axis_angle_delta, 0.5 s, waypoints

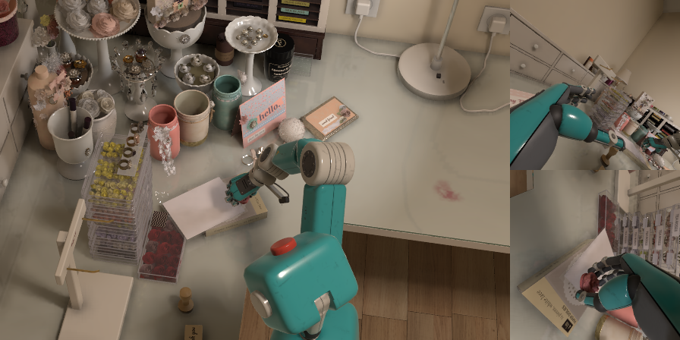R 226 -404 75, 3 -36 -93, 83 52 -18, 26, tips 10 12 82, 14 47 83, 3 49 83, -8 43 80, -18 44 72. L 321 70 179, -18 -97 16, -97 15 -17, 63, tips 10 8 81, 14 -69 82, 3 -70 83, -8 -70 80, -19 -69 68. Camera 143 682 1603, 3 -61 -79, -99 -13 6

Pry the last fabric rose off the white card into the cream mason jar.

right position: 0.7 -1.0 0.8; rotation: 0.10 -0.61 -0.79 4.8; gripper: 1.1; thumb: -0.1 0.8 -0.1; index: -0.1 -0.3 -0.1; middle: 0.0 -0.3 -0.1; ring: 0.0 -0.1 0.0; little: 0.0 0.1 0.0
left position: 0.0 0.0 0.0
